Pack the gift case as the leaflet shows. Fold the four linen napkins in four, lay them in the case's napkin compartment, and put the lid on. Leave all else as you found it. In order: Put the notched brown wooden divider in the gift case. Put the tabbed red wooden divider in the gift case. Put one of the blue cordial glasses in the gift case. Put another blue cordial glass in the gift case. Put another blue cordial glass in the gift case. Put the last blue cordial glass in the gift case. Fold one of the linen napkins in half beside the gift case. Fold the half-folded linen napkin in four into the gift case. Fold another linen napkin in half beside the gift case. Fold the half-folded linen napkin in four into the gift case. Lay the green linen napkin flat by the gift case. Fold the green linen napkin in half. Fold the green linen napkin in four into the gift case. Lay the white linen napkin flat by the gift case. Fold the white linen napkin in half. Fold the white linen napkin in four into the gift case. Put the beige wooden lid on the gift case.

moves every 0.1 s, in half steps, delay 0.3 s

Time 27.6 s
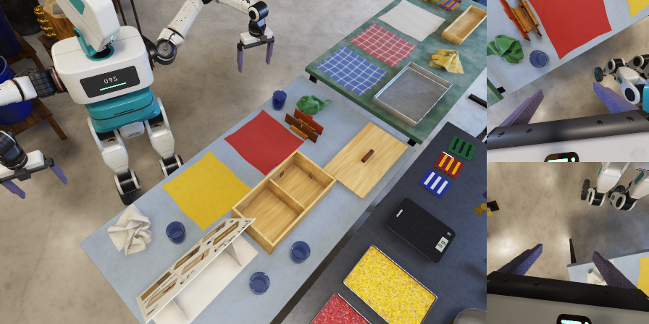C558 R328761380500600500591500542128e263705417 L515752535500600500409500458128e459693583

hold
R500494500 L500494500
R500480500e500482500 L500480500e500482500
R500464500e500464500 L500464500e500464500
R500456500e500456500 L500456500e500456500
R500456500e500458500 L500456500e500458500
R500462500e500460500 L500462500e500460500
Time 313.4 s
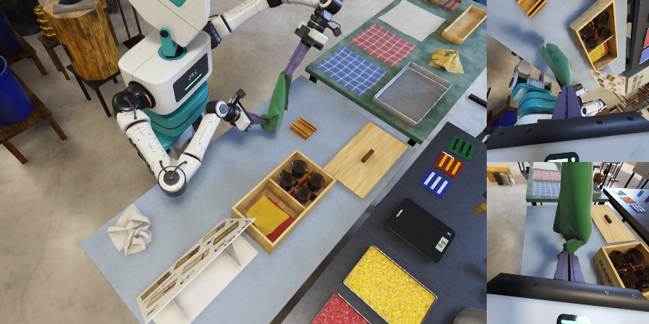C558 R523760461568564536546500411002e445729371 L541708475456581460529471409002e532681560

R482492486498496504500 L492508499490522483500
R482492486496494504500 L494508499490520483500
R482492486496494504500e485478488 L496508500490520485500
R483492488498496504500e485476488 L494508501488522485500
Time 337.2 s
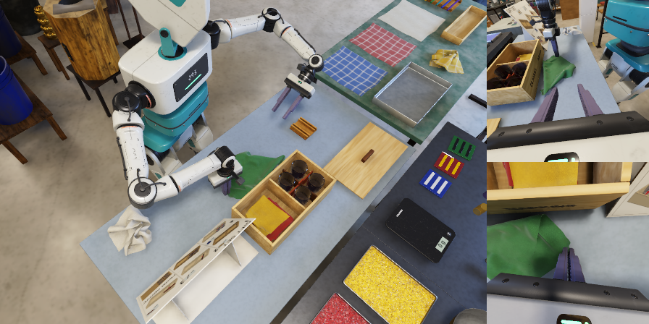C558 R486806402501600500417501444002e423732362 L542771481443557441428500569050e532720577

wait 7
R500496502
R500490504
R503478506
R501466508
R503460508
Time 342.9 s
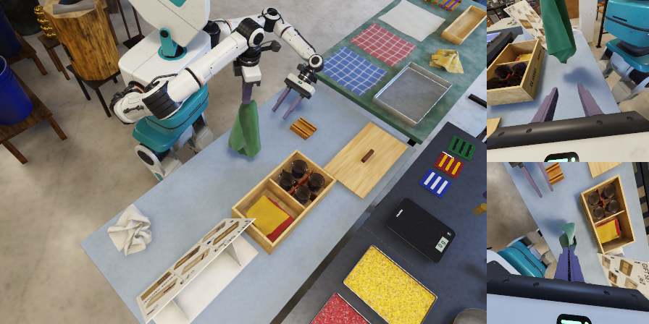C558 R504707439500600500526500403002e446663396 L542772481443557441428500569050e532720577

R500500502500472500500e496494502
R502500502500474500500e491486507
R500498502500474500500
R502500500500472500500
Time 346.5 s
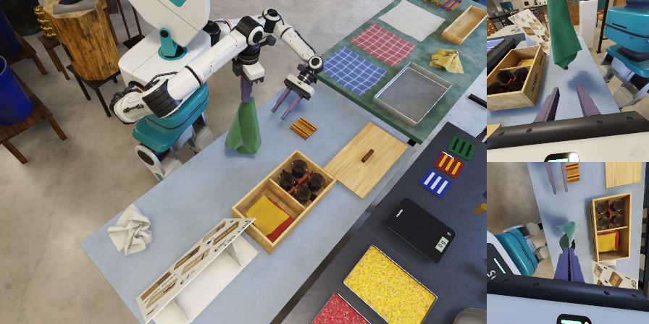C558 R503708441500600500541500409002e445660397 L540769478441552438428500569044e532721576

R496500504500524500500 L495494494
R498500504500522500500 L495496492498500502500
R498500504500522500500 L495496492496500502500
R496500504500522500500 L497494494496500502500
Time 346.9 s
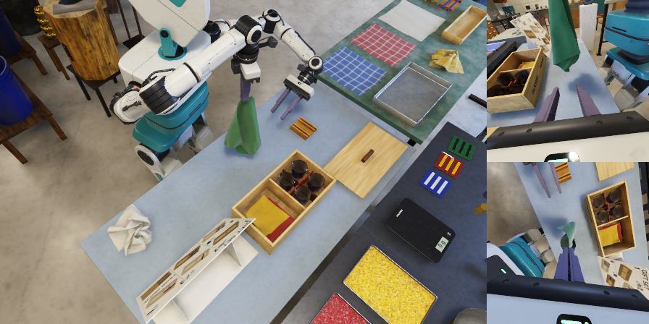C558 R502708442500600500525500403002e444659398 L540768477440549437428500569044e533722575

R496500504500522500500 L497494494496500502500
R496500504500522500500 L495494494498500504500
R496500504500522500500 L495496494498500504500
R496500504500522500500 L495496494496500502500
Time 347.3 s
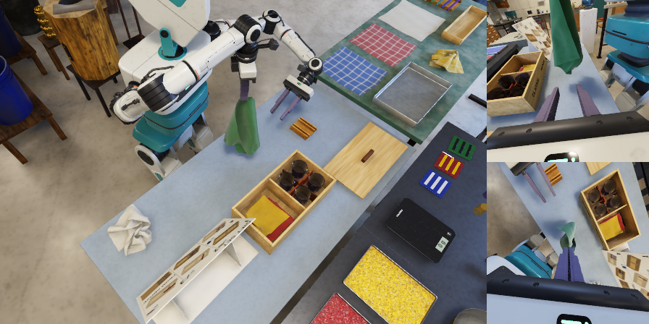C558 R501708443500600500508500400002e443658399 L539767475439547436428500569044e533722575

R496500504500522500500 L497496494496500502500
R496500504500522500500 L497494494
R498500504500522500500 L495494494498500502500
R498500504500522500500 L495496494496500502500
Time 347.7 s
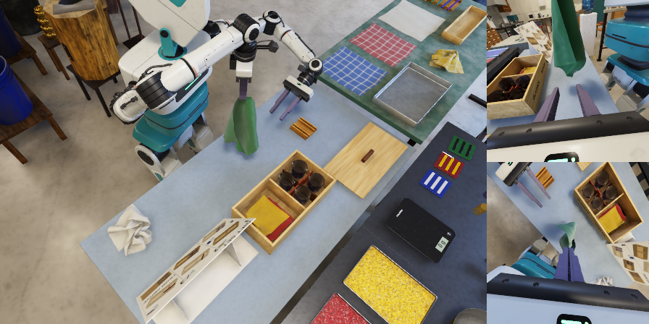C558 R501708444500600500491500400002e442656400 L538766474438544435428500569044e533723575

R498500502500514500500 L498498496
hold
R500498500
hold
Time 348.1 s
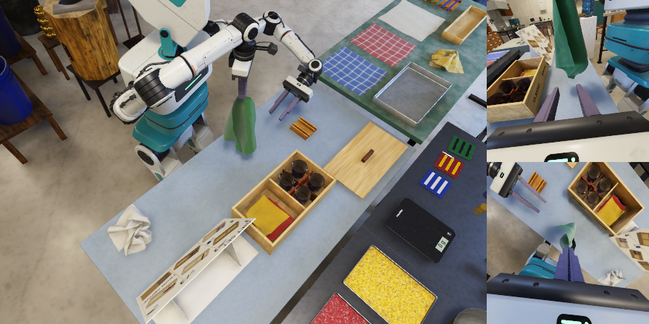C558 R500708445500600500475500403002e441655401 L537765473437542435428500569044e533723574

hold
R498500502500510500500 L500498498498500502500
R498500504500518500500 L498496496
R496500504500522500500 L495496494498500502500
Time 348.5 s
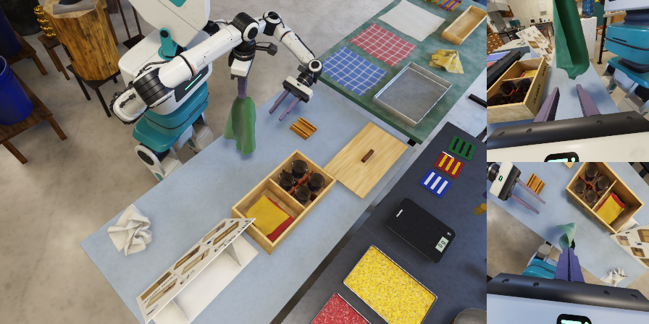C558 R500708445500600500475500403002e441655401 L537765473437542435428500569044e533723574

R496500504500522500500 L495494494496500504500
R498500504500522500500e491490509 L495494494
R498502504500524500500 L497496494498500502500
R496500504500524500500 L495496494496500502500
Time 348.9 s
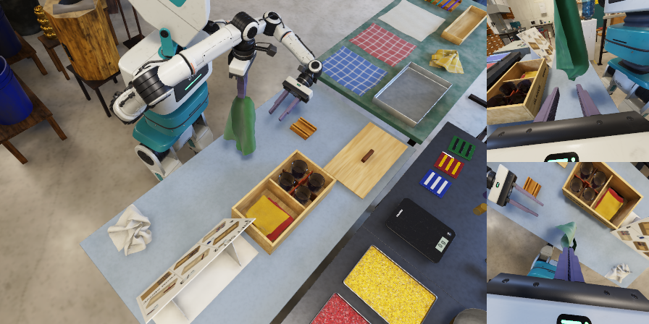C558 R499708446500600500462500407002e440654402 L536764472436540434428500569044e533724574

R496500502500522500500 L495496494496500502500
R498500504500522500500 L495494492498500502500
R496500504500522500500 L497494492498500504500e500512496
R496500504500522500500 L497494494496500504500e500516496
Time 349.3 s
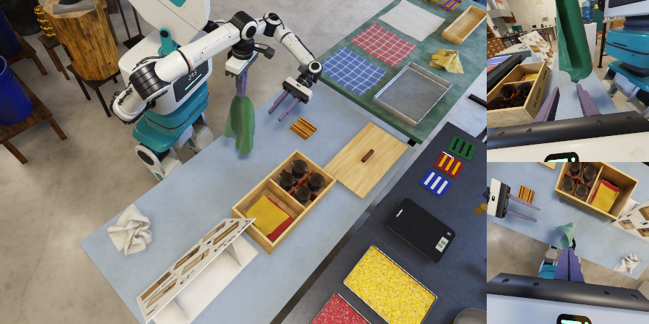C558 R499708447500600500447500415002e438652403 L536763471435537433428500570044e533724574

R498500504500522500500 L495496494e498510500
R498500504500522502500 L495496494496500502500e500510498
R496498504500522500500 L497494494e498514498
R496500502500522500500 L497494494498500502500
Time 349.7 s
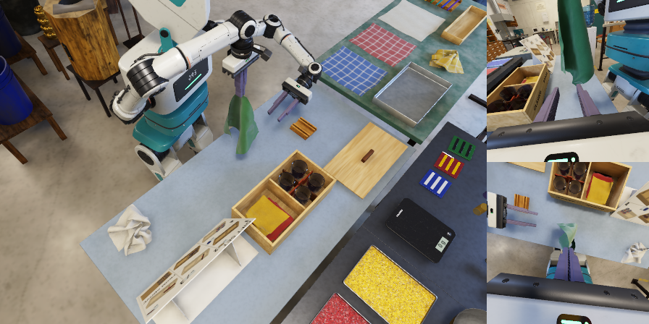C558 R498708448500600500433500425002e437651405 L535762469434534432428500570044e533727573

R496500502500522500500 L495494494496500502500
R498500504500522500500 L495496494496500504500
R499500506500522500500 L495496494e500512496
R496500504500524500500 L497494494498500502500e498518496
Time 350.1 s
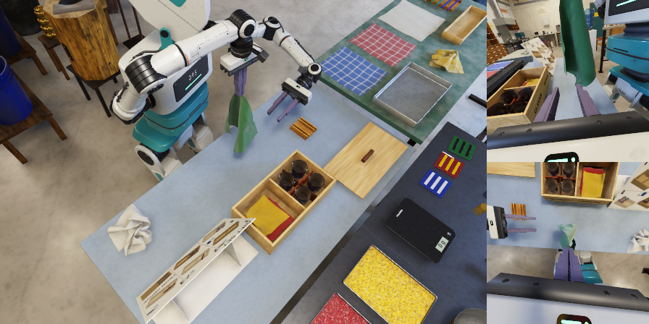C558 R498708448500600500422500438002e436649406 L534760468434531432428500570044e533729572

R496500504500522500500 L495494494496500502500
R496500504500520500500 L496496496496500502500
R498500502500518500500 L498496496498500502500
R498500502500512500500 L500498496498500502500e500510496
